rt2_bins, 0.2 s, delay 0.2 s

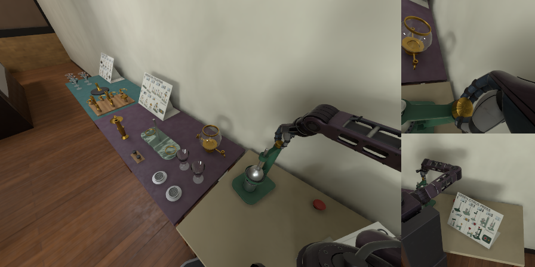R 429 -433 296, -8 3 -100, 95 -31 -9, 23, tips 11 20 104, 21 56 105, 5 55 105, -9 35 48, -18 34 44. Base. Head -14 43. Camera 131 -25 713, 71 -18 -68, -25 -97 0

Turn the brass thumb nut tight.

0 128 128 127 128 127 114 229 128 128 128 128 128 128 128 128 128 128 128 128 128 129 127 128 128 128 128 128
